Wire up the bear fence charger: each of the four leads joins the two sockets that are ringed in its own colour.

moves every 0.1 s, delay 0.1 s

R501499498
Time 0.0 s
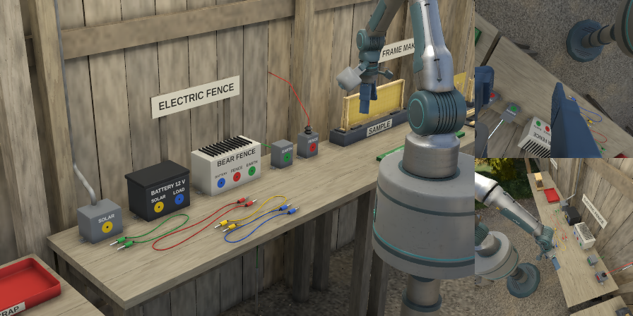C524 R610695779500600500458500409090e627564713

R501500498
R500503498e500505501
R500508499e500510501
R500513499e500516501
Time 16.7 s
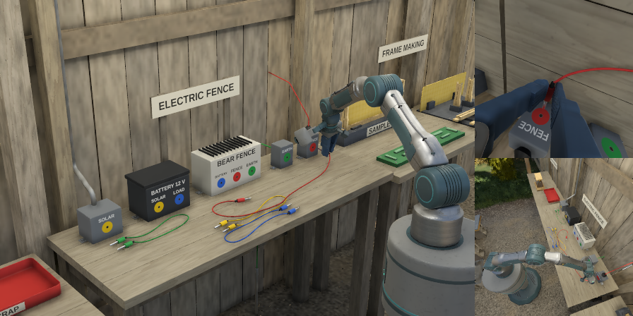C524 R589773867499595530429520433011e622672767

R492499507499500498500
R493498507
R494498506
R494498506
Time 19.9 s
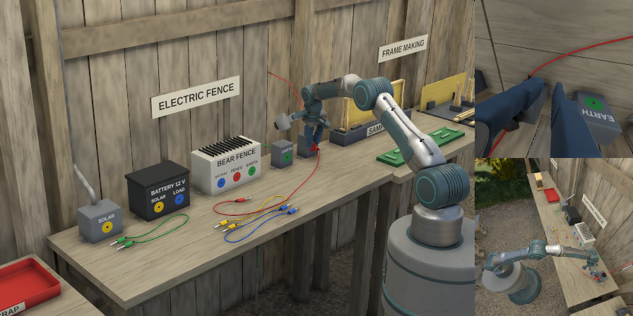C524 R569760857501597525411512455020e613669761

R460493447497530509500
R461495449498531510500
R462496450499531511500
R463498453500531511500
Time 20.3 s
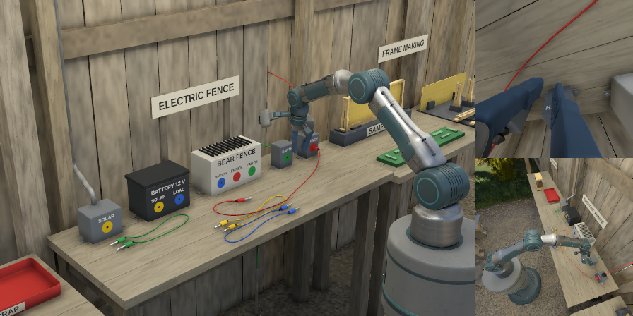C524 R553759836498597522400499497020e607660750

R463499454501531511500
R463499455502532510500
R464499455503532510500
R464501455504531509500
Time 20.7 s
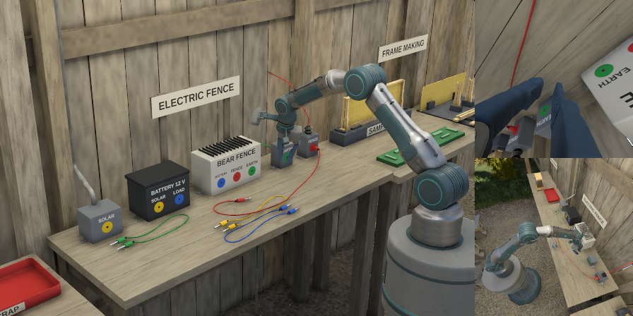C524 R538759818495596526410484540020e601654740

R464502455505531509500
R463503454506532508500
R462504452507532507500
R461506451508531506500
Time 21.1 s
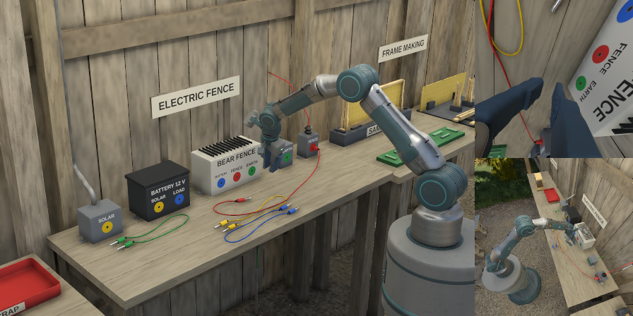C524 R523761799498593536438471573020e592653728

R461508450508530505500
R462510451508528504500
R464511453507524503500
R472512463505518502500
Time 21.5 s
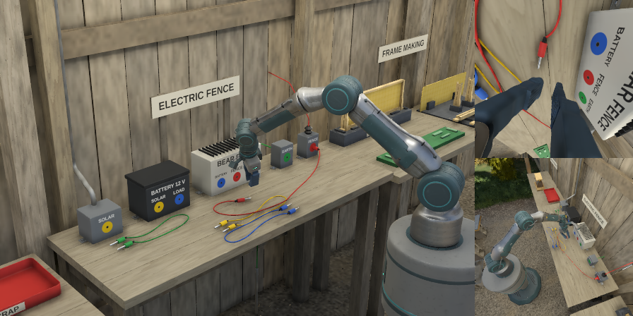C524 R507765780509589545471459587020e578662717

R481511474503512501500
R492507487502506501500
hold
hold
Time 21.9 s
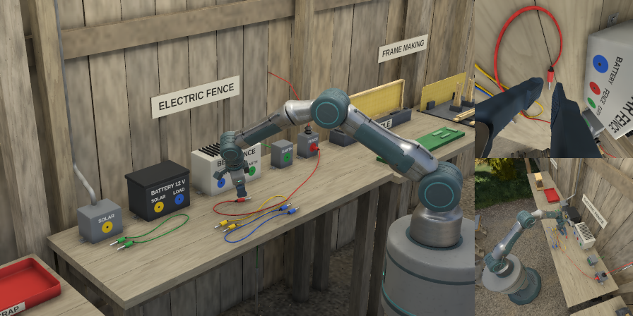C524 R502768772513587547481456588020e573667714

hold
hold
hold
R501499501
R501500502
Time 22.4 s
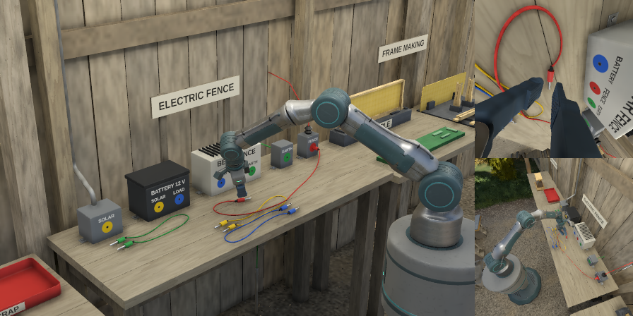C524 R502768773513587547481456588020e573667714

hold
hold
hold
R498505502500494500500
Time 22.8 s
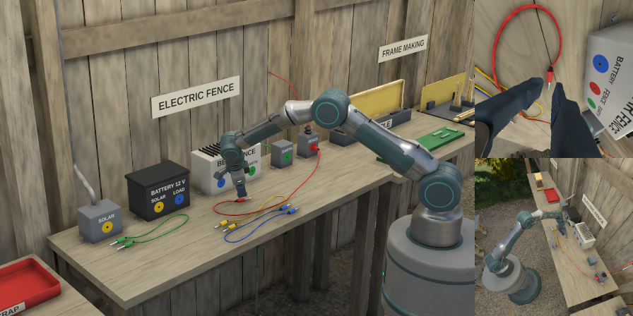C524 R502769773513587547481456588020e573667714

R496512504500488500500
R495518505500488500500
R496518504500491500500
R498516504
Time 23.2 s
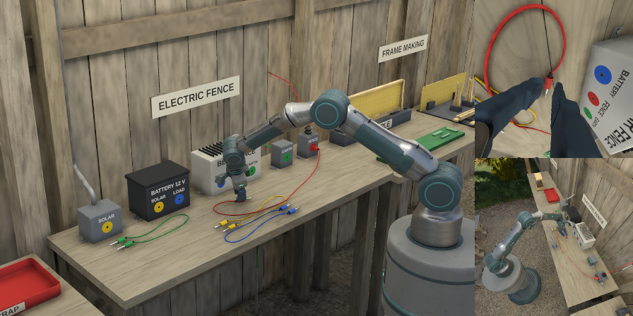C524 R500775775506587548468456584020e572669715

R501512504499498500497
R503507501
R504504496498500500500
R505503490496500499500
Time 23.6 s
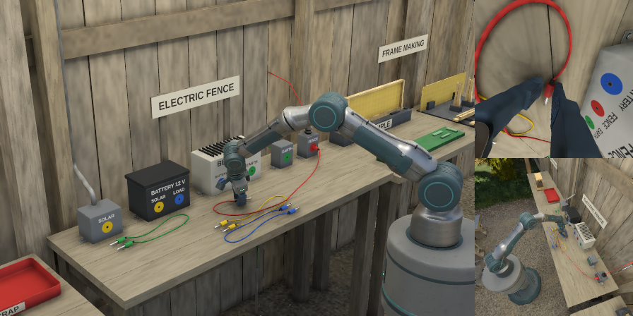C524 R500779776506588547467457584017e572671716

R506503485495500498500
R508504483494500498500
R507504484494500498503
R504499491
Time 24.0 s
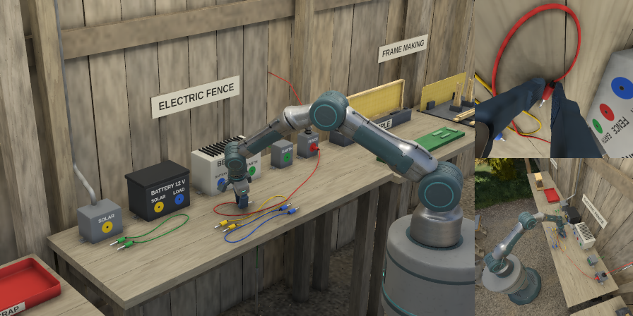C524 R502781770508591540466464587018e572670716

R502498497
R501498500
hold
hold
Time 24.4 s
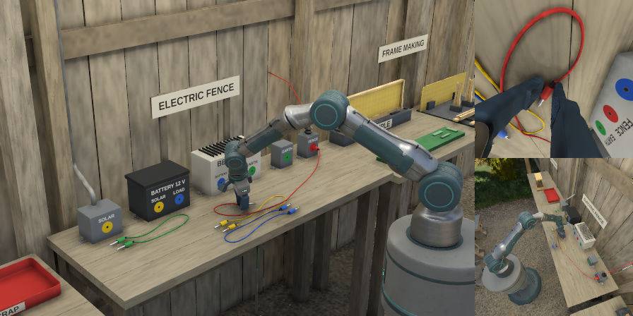C524 R503780769508592539466466587020e572669716

hold
hold
R502499501500507500500
R503500502500512500497
R503501502500510499500
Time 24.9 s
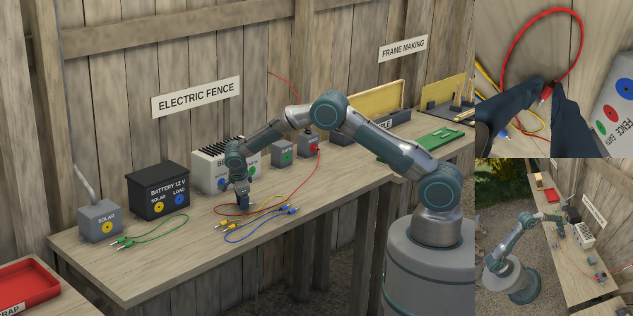C524 R503780770511592539471466589020e571671716

R502501500500504500493
R502502499500501500500
R502501500
R501501500
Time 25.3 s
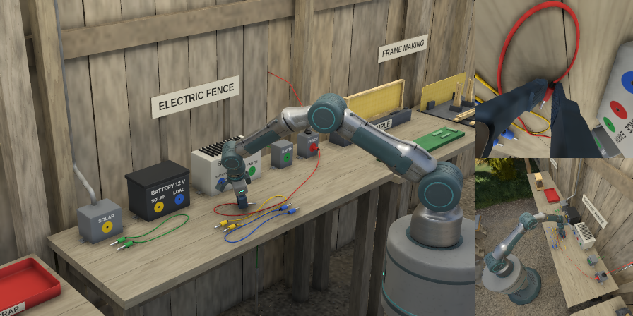C524 R503781770513592538477466591013e571672716

hold
R501501500500500500495
hold
hold
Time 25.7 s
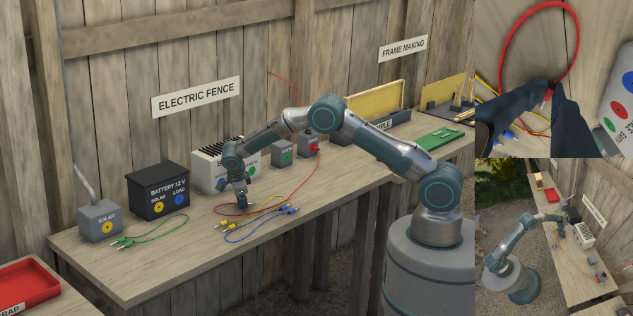C524 R503781770513592538477466591012e571673717

hold
R501498500
R501492500
R501483500500500500490
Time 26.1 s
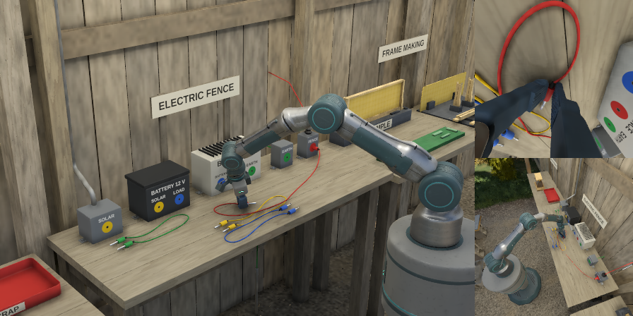C524 R503781770514592538477466591012e571672716

R501474500
R501472500
R501474500
R501482500
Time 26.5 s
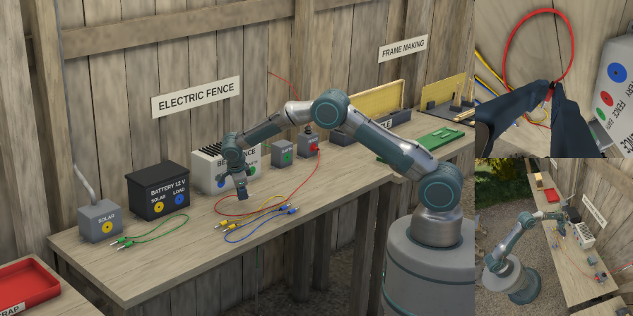C524 R503771770513592537477466591010e573667716

R501490500
hold
hold
R507496495500493500500
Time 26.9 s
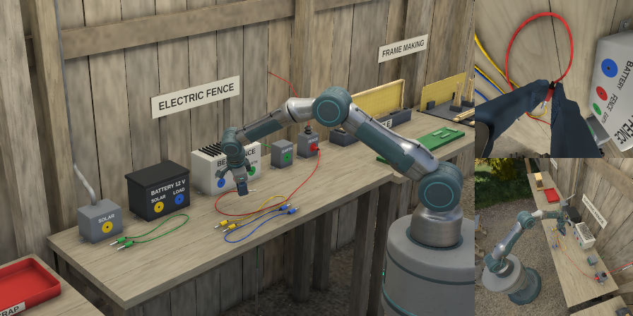C524 R503769770514592538477466591010e574666715

R513493491498485499500
R518489488497477499500
R521489489496472499500
R522490492496468498500
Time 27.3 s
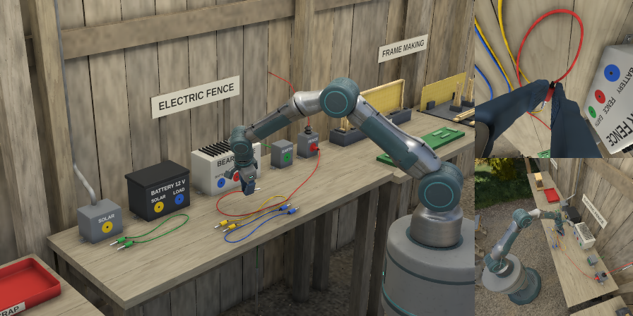C524 R509766766504593537451469581010e582655713

R522491497496467497500
R520493504496467496500
R516496511496467496500
R511499516496467496500
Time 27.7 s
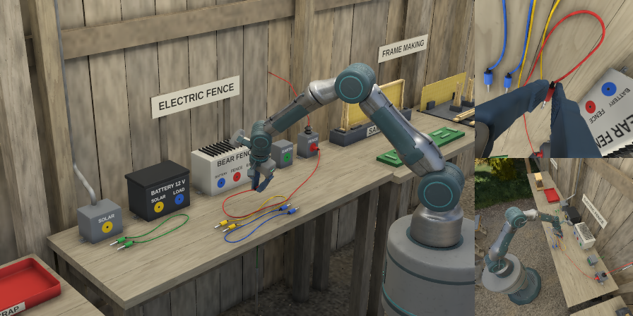C524 R517764767492595531417476551010e591646714

R506502518497467496500
R502503519498467496500
R499504519499467496500
R497506519500467496500
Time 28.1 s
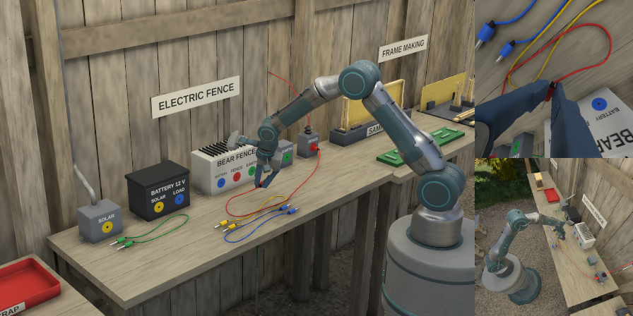C524 R518765775485596523402483509010e594647721

R495506519500467495500
R493506519501467495500
R491507520501467496500
R490509520501467496500
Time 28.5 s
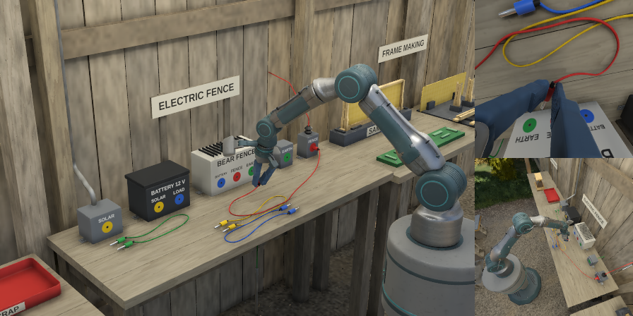C524 R515768783483597516407489464010e592653728

R489509520502469496500
R489508517502475497500
R491505513502482498500
R496502507501490499500
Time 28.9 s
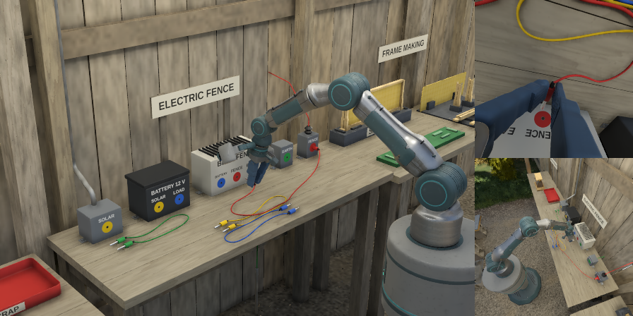C524 R510772791482598511426494433010e588662734

hold
R500498499
hold
hold
R497498502500499500500
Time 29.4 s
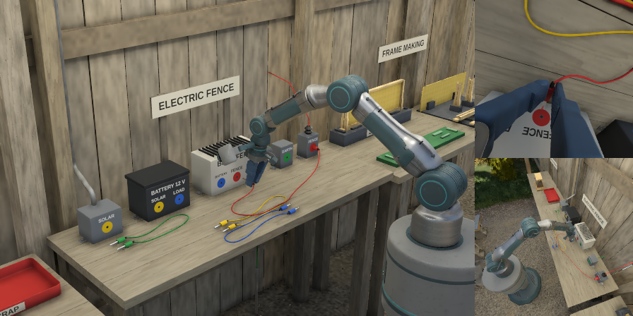C524 R510772792482598511428495431010e588663735

R494497504499499499500
R493498506499499498500
R493499506499499499500
R493498506
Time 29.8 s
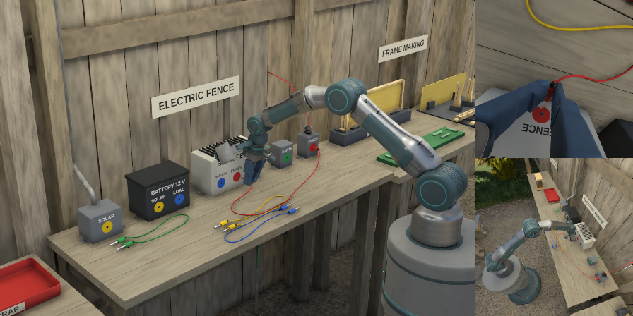C524 R507772794484598509429495430010e586667737

R494498506
R494498506
R495499506
hold
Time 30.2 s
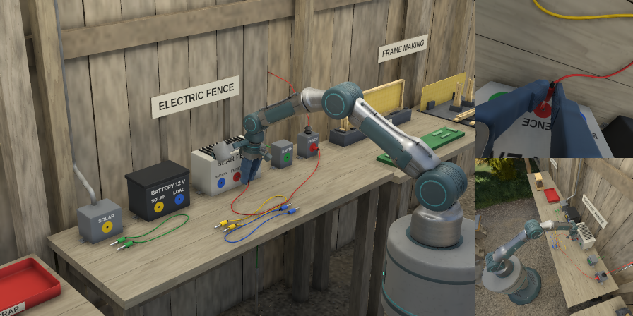C524 R504772796484598509430494429010e584671738

hold
R501498499
R501498499500500499500
hold
